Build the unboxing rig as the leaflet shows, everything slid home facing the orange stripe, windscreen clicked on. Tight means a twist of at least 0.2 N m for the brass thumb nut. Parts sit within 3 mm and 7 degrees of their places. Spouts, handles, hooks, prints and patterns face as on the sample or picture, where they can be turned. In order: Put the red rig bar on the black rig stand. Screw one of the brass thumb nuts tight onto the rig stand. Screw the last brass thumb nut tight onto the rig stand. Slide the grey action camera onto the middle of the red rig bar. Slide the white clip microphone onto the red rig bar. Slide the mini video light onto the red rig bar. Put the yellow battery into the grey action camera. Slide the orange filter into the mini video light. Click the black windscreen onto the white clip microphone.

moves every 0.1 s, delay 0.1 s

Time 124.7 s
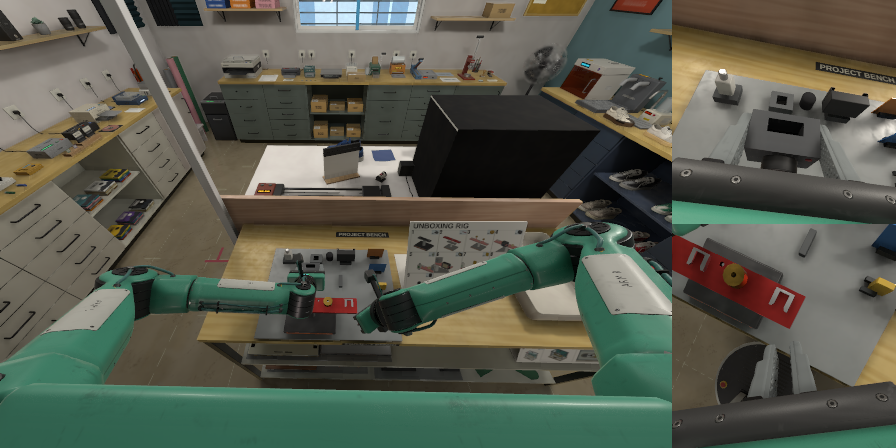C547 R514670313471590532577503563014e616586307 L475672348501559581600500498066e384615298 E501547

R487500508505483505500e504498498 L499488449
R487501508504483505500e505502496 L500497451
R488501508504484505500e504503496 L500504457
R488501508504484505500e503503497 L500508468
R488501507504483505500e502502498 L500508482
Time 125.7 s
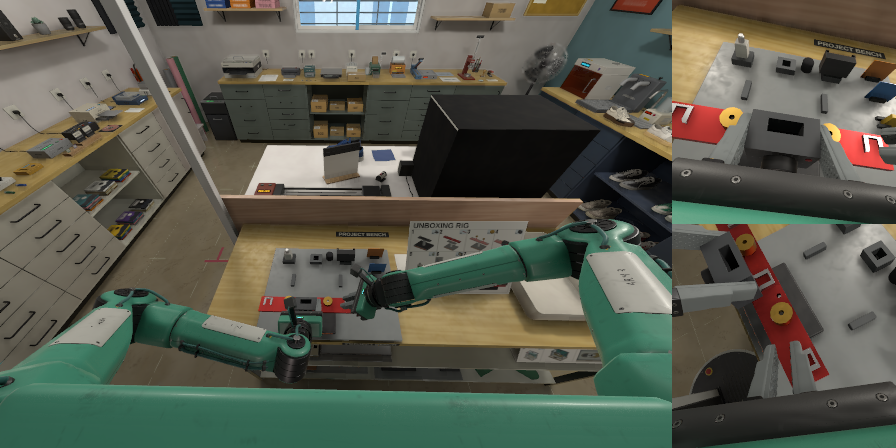C548 R502672322442579518530500596014e617585307 L474671320501559581600500498066e384622290 E501547

hold
hold
hold
R496505500 L499500500
R493511501 L499502501500501500500
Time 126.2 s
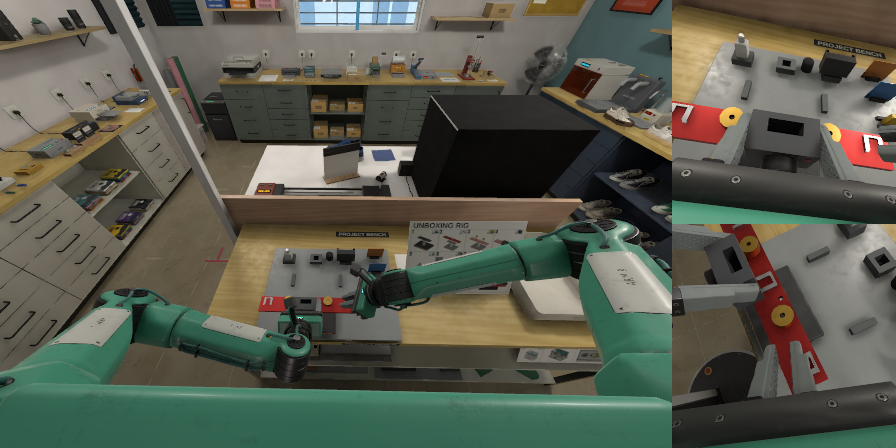C547 R502672322441579518529500596014e616586307 L474671320501559581600500498066e383622291 E501547

R490515502 L500504502
R489517502 L500506502500501499500
R493515502 L500505502
R497512500 L500503501500501500500
R499510499 L501501502
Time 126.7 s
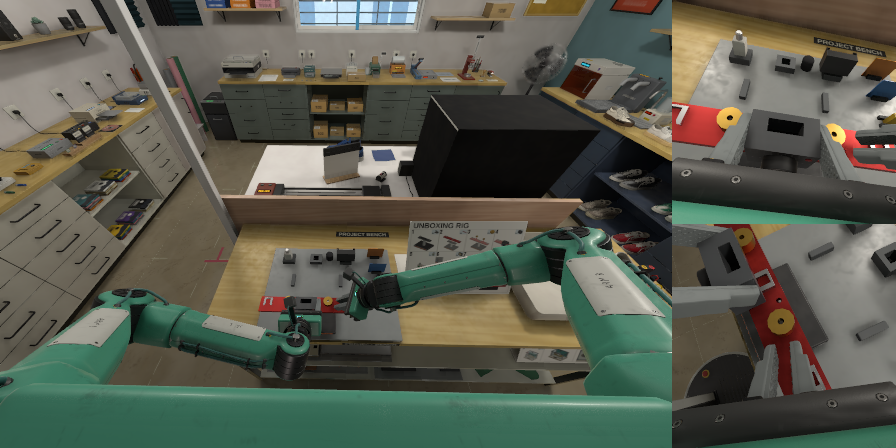C547 R497680324441579518529500596014e612593308 L474673321503559581600499497066e383622290 E501547

R500510499 L500501504
R500513499499500499500 L500501506
R499515499 L499501508
L499501509
L499501510
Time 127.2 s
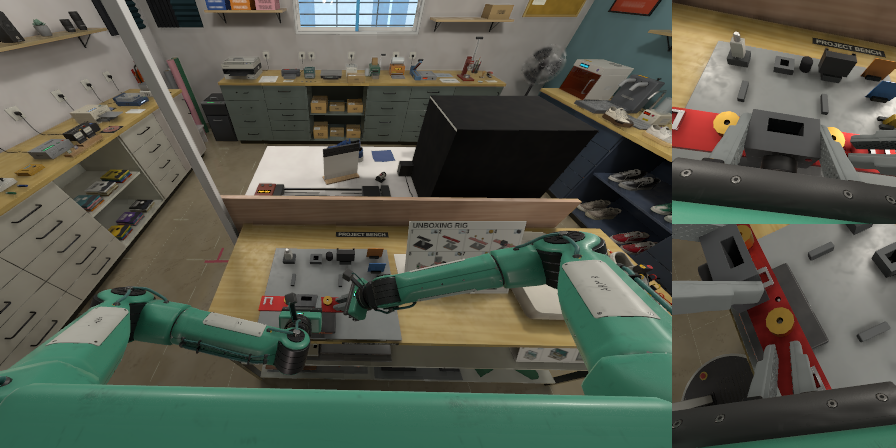C547 R497681325440578519529499596014e611594309 L474674325503559581600500496066e382621293 E501547

L499501512
L499500514
L499500513
L499500512
L499500509
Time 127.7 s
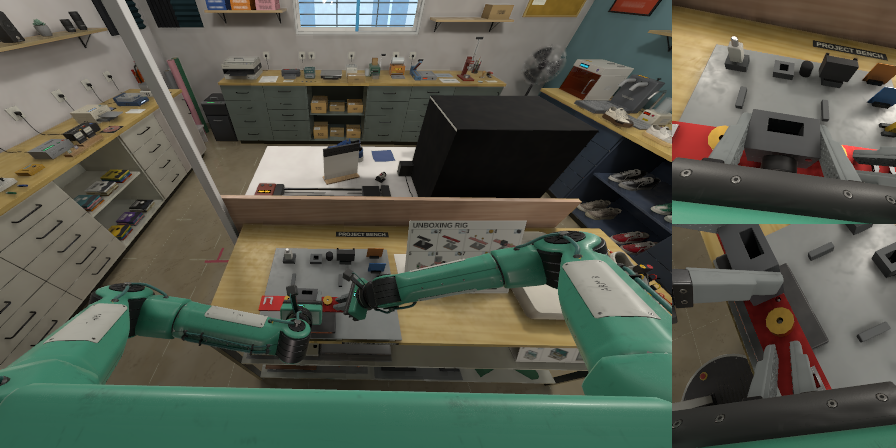C547 R497681325440578518529499596014e611594309 L474674330503560580600500496066e382619294 E501547

L499500510
R499515499 L499500510
hold
hold
L499499504
L499498499
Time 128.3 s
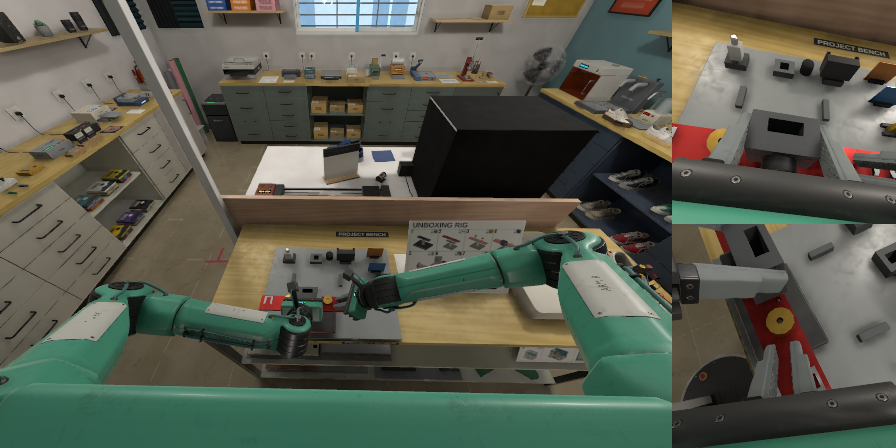C547 R497681326440578519529499596014e611594309 L474674331503561579600500496066e382619295 E501547

L500498498
R499514499 L500499499501500500510
R500507499e494498504
R500499499e496493505 L500498499
R503493498e501491503 L499495496
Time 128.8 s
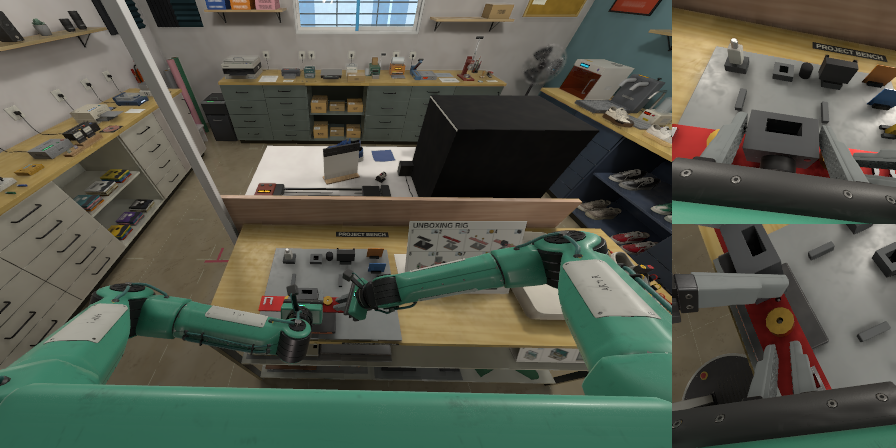C547 R497681324441578518529500596014e611593309 L475674329503559581600500496076e383620293 E501547

R506487496e506489501 L500490491
R512480492e513485497 L501483485
R515478488501502501500e519489490 L500478482
R510490479502506504500e523516475 L499475485
R504504471502509507500 L499475491
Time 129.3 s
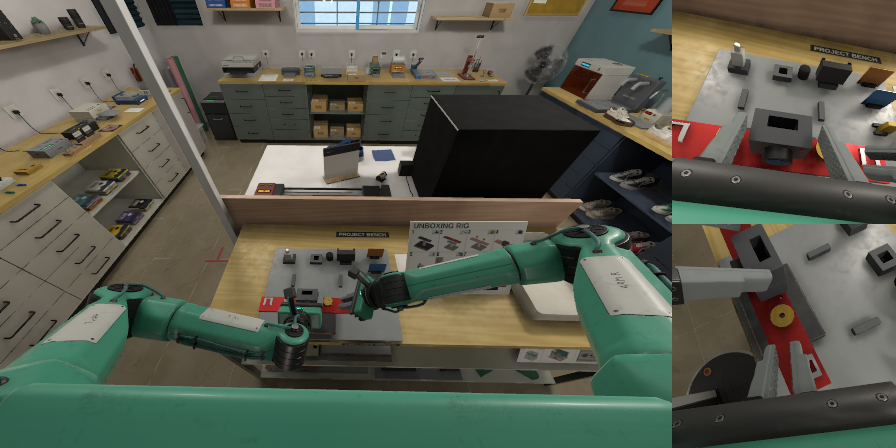C547 R502673320440578520531499595014e620592302 L474665322503559581600500496076e382619292 E501547

R500509477503509507500e516545459 L500483496e501495506
R497508487503507505500e508540464 L500492498
R493508491502505504500e504545458 L500496499
R494508492502505503500e502551446 L499496500
R495508492502505503500e498551439 L500495499
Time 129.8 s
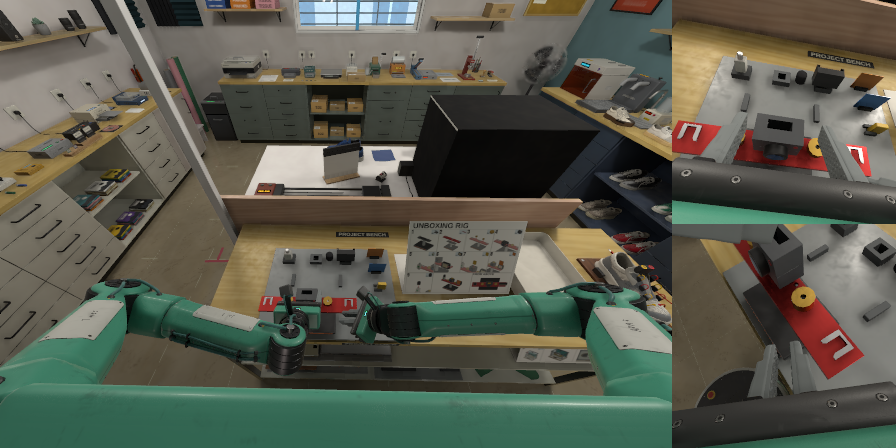C547 R501678311436571531544500590014e625617278 L474659321503559581600500496076e382617294 E501547

R496508491503505504500e492549434 L500496498
R495509492503505504500e484547429
R494511494503505503500e475544426
R493511494503506503500e468539427
R493510494503506504500e464532431
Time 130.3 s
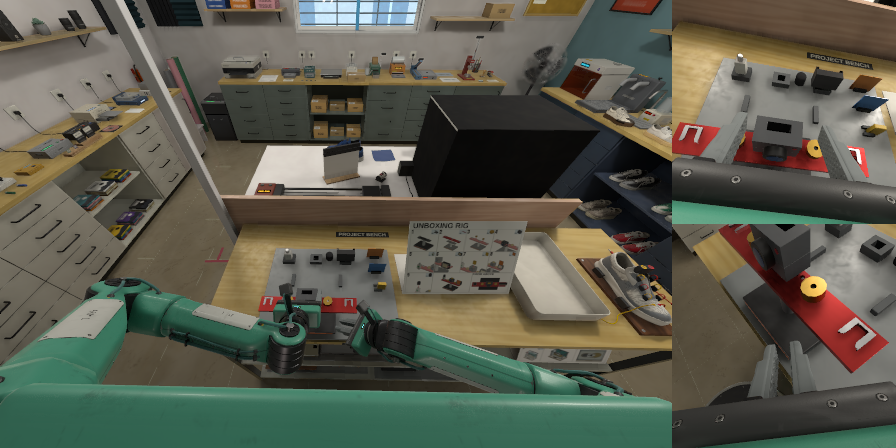C547 R498683308436566540552499585014e615642240 L474657321503559581600500496076e382617295 E501547

R492511495503506504500e458526433
R484516499504509505500e434526424 L500499499
R476522502506512507500e412522421 L500499499
R473523505506513506500e414513440
R474518508505511505500e429506466
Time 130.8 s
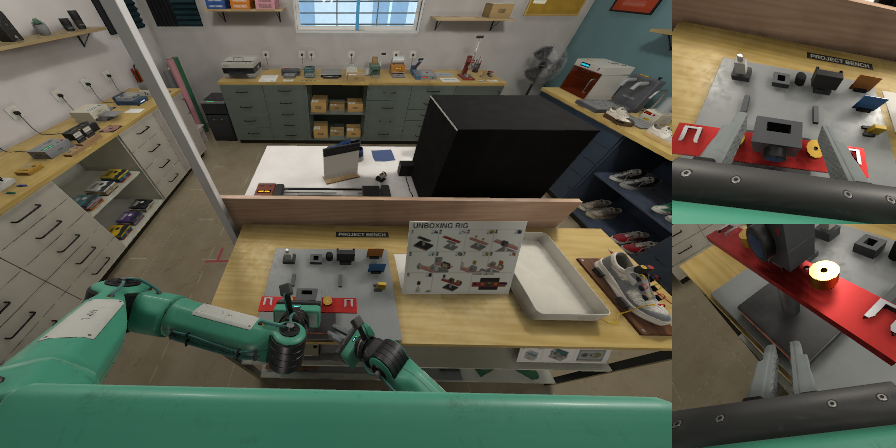C547 R491693307437556554565500576014e580653203 L474657322503559581600500496076e382617295 E501547

R480512509504507504500e451502483
R488507506502505503500
R495503503
hold
R499499499501500500500
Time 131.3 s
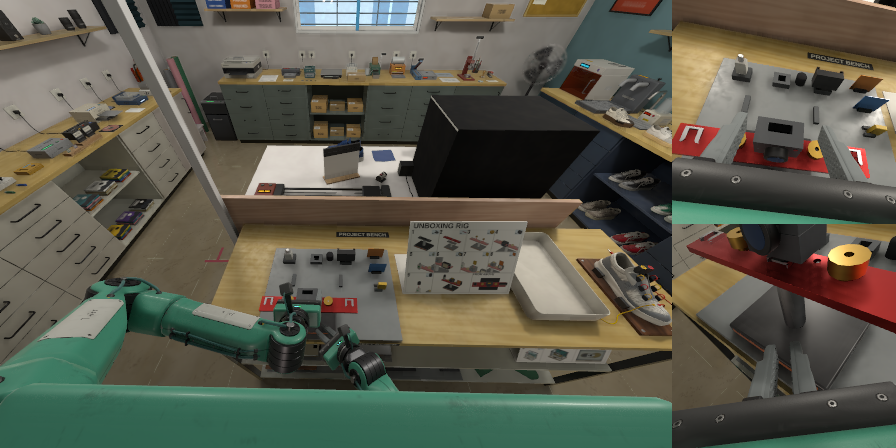C547 R483698310441551563573500569014e566654198 L474657322503559581600500496076e382617295 E501547

hold
R500499499
hold
hold
hold
R501499499 L502500499
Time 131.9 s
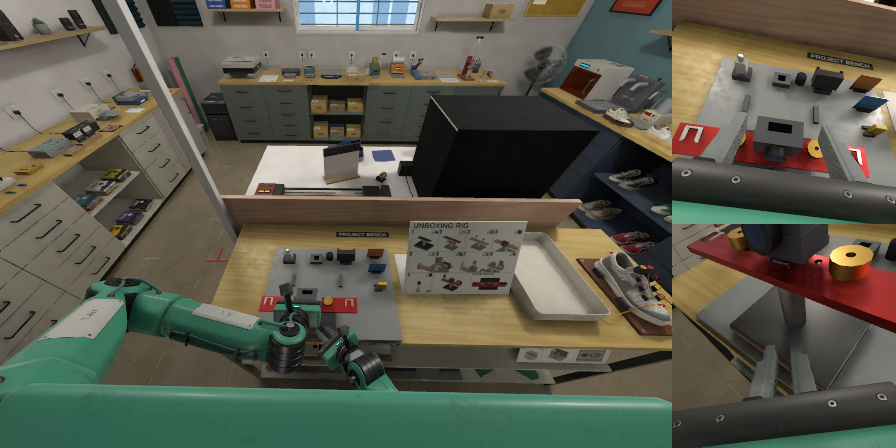C547 R483698310441550563573500569014e565654198 L474657322503559581600500496076e382617295 E501547

hold
R501500499
hold
hold
L501499499500499500500
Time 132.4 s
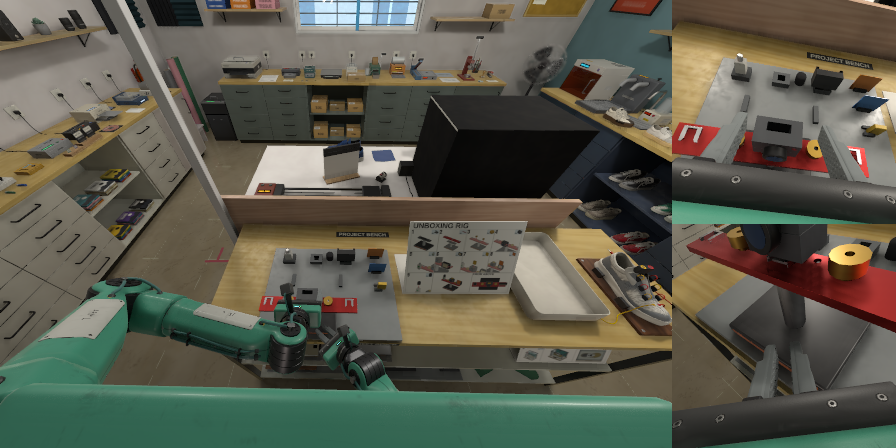C547 R483698310441550563573500569014e566654198 L475658322503559581600500496076e382617295 E501547

L500499503500497498500
L500499511500494496500
L500498521501489493500e506501503
L499497530501483489500e509502505
L497495538501478485500e511504505
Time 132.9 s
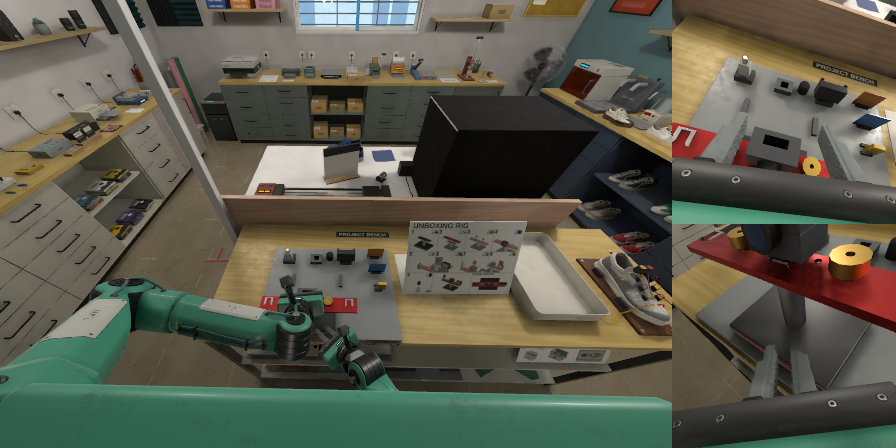C547 R483698310441550563573500569014e566654198 L474657331496558581598488514076e385618296 E501547

L494494545501473481500e512505505
L491492550502468478500e515506505
L488491552502464475500e517506506
L484491552501461472500e517506506
L479491551501458470500e518506505
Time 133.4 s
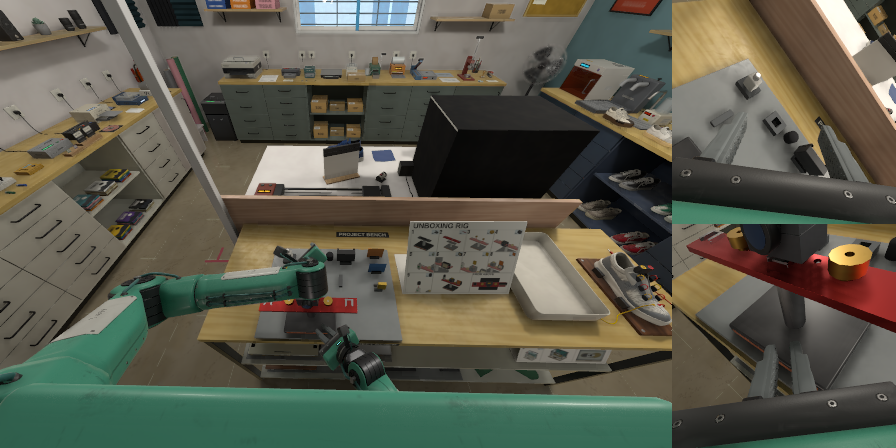C547 R483698310441550563573500569014e565654198 L468654359473565571558452566076e393621299 E501547

L476492546501455469500e518506505
L475495540501453468500e519506505
L474499534499453468500e519507504
L475503527498453469500e518506503
L478506519496454471500e518505503
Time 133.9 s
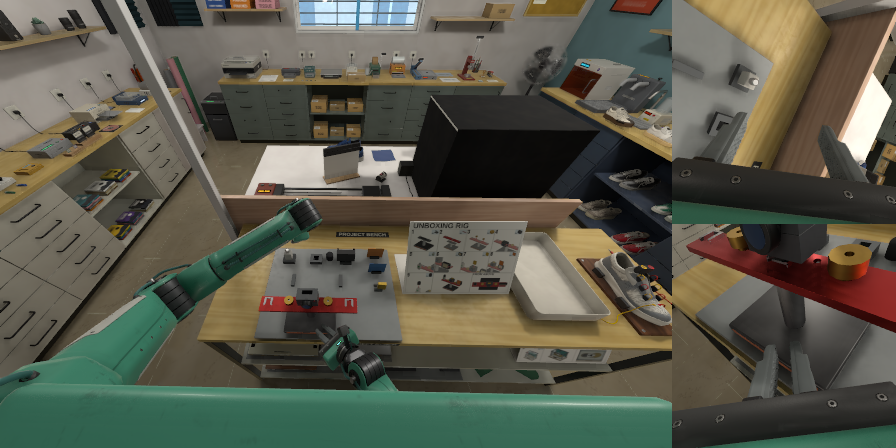C547 R483698310441550563573500569014e565654197 L455653381467586539455449573076e403625301 E501547

L482508513494457474500e517504503
L485510508493460476500e516504502
L489510504493464480500e514504501
L493509501492469483500e512503502
L496508499493475486500e510502502
